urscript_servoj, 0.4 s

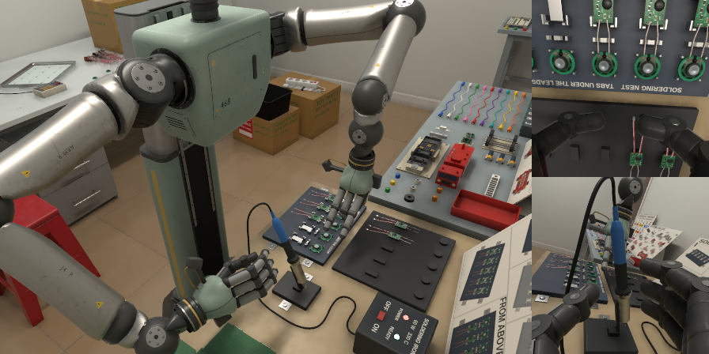R joints 47 86 -108 107 38 62 128, 363 -264 122, 26 96 10, 87 -27 42, 38, tips 0 -29 145, 23 27 146, 0 27 146, -23 27 147. L joints 101 21 -113 114 -66 2 88, 434 52 52, -1 -5 -100, 5 100 -5, 27, tips 0 23 129, 23 -98 133, 0 -21 131, -23 -102 129. Torso joints 686. Base. Camera 698 -694 711, -48 67 -57, 83 56 -4
servoj([0.8120, 1.5063, -1.8814, 1.8714, 0.6618, 1.0794, 2.2340]) # right
rq_move(178) # right
set_thumb([0.000, -0.029, 0.145]) # right
set_index([0.023, 0.027, 0.146]) # right
set_middle([0.000, 0.027, 0.146]) # right
set_ring([-0.023, 0.027, 0.147]) # right
servoj([1.7654, 0.3616, -1.9651, 1.9878, -1.1496, 0.0419, 1.5441]) # left
rq_move(201) # left
set_thumb([0.000, 0.023, 0.129]) # left
set_index([0.023, -0.098, 0.133]) # left
set_middle([0.000, -0.021, 0.131]) # left
set_ring([-0.023, -0.102, 0.129]) # left
set_torso([0.686])
set_base([0.000, 0.000, 0.0000])

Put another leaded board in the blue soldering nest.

servoj([0.8091, 1.5027, -1.8830, 1.8672, 0.6669, 1.0805, 2.2339]) # right
rq_move(177) # right
set_index([0.023, 0.027, 0.147]) # right
set_middle([0.000, 0.027, 0.147]) # right
servoj([1.7538, 0.3347, -2.0151, 1.6882, -1.1354, 0.1316, 1.2453]) # left
set_thumb([0.000, 0.024, 0.129]) # left
set_index([0.023, -0.103, 0.129]) # left
set_ring([-0.023, -0.103, 0.129]) # left
set_torso([0.688])
